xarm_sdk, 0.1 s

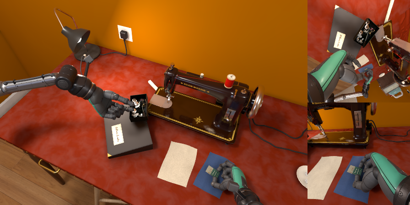R 615 -524 9, 11 65 -75, 99 -14 2, 13, tips 17 27 107, 18 65 108, 6 44 68, -10 42 60, -21 41 54. L 636 -183 201, 21 -97 -14, -8 -16 98, 10, tips 15 -29 124, 16 -64 126, 6 -43 74, -10 -40 66, -21 -39 60. Camera 266 -450 779, 57 27 -78, 42 -91 -1
right.set_servo_cartesian([614.6, -524.0, 8.6, 178.2, -41.4, 83.2])
right.set_gripper_position(114)
right.move_thumb(16.9, 26.8, 106.8)
right.move_index(17.8, 65.3, 107.9)
right.move_middle(6.0, 44.0, 67.8)
right.move_ring(-9.9, 41.6, 59.7)
right.move_little(-21.2, 40.5, 54.2)
left.set_servo_cartesian([636.5, -182.7, 201.2, 98.3, -6.2, 11.3])
left.set_gripper_position(86)
left.move_thumb(15.5, -28.9, 124.5)
left.move_index(15.6, -63.9, 125.6)
left.move_middle(6.3, -43.3, 74.2)
left.move_ring(-9.9, -40.4, 65.6)
left.move_little(-21.4, -38.9, 59.8)

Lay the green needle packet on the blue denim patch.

right.set_servo_cartesian([614.9, -524.1, 4.1, 178.2, -41.3, 83.2])
right.set_gripper_position(84)
right.move_thumb(16.3, 28.1, 105.6)
right.move_index(17.5, 61.5, 106.2)
right.move_middle(6.1, 44.0, 67.4)
right.move_ring(-10.0, 41.5, 59.2)
right.move_little(-20.7, 40.5, 53.8)
left.set_servo_cartesian([636.5, -182.7, 201.0, 98.3, -6.2, 11.3])
left.set_gripper_position(88)
left.move_thumb(15.4, -29.0, 124.5)
left.move_index(15.4, -63.9, 125.5)
left.move_middle(6.2, -43.4, 73.6)
left.move_ring(-9.9, -40.6, 65.7)
left.move_little(-20.6, -38.8, 59.5)
